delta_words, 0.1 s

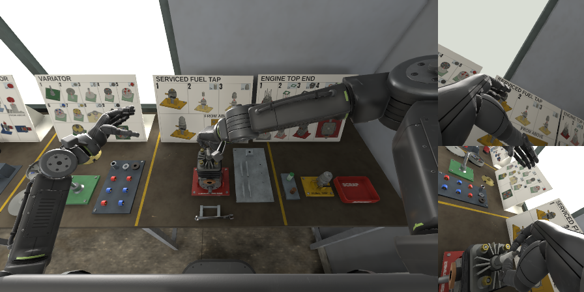R -31 459 327, 0 100 0, -77 0 64, 6, tips 15 26 89, 15 52 92, 5 37 60, -8 34 54, -18 33 48. L -255 375 376, 90 22 38, 35 17 -92, 81, tips 13 10 103, 18 -89 104, 3 -89 105, -11 -90 102, -24 -88 86. Base. Head 0 53. Camera 673, 0 80 60, 100 0 0

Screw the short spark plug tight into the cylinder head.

R right 0 close 1t492501500i508498500m500500499r500500500l500500500 L right 0 tipaway 0
